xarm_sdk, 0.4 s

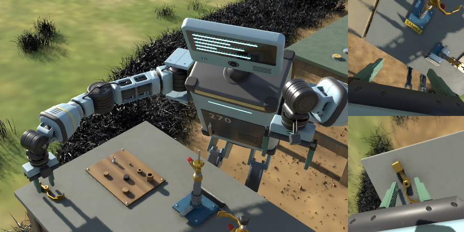R 629 -531 844, 0 0 -100, -93 36 0, 41. L 461 258 1165, 0 0 -100, 0 -100 0, 110. Base. Camera 1371 334 1914, -74 -35 -58, -43 90 2
right.set_servo_cartesian([628.7, -531.0, 844.5, -179.9, -0.2, -111.2])
right.set_gripper_position(316)
left.set_servo_cartesian([461.0, 258.3, 1164.5, 180.0, 0.0, 0.0])
left.set_gripper_position(850)
base.move(0.0, 0.0, 0.0)

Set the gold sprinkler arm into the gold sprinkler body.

right.set_servo_cartesian([628.7, -531.0, 835.5, -179.8, -0.1, -111.3])
left.set_servo_cartesian([460.6, 258.2, 1164.8, 180.0, -0.1, 0.0])
